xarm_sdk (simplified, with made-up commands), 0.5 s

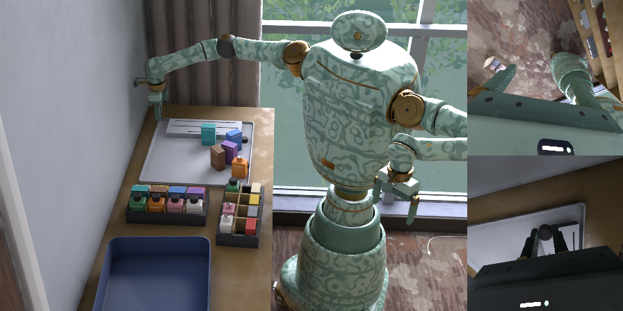R 379 -692 93, 0 0 -100, -69 -72 0, 26. L 284 357 217, 0 0 -100, 0 -100 0, 110. Base. Camera 1517 1092 1352, -53 -62 -57, -76 65 0
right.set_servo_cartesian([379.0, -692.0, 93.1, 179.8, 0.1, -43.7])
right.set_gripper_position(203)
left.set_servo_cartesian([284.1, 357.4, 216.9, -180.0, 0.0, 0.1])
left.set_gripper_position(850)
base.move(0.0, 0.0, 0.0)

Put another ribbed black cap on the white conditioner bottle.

right.set_servo_cartesian([405.5, -604.6, 134.9, 179.8, 0.3, -36.5])
right.set_gripper_position(165)
left.set_servo_cartesian([284.1, 357.3, 216.9, -180.0, 0.0, 0.0])
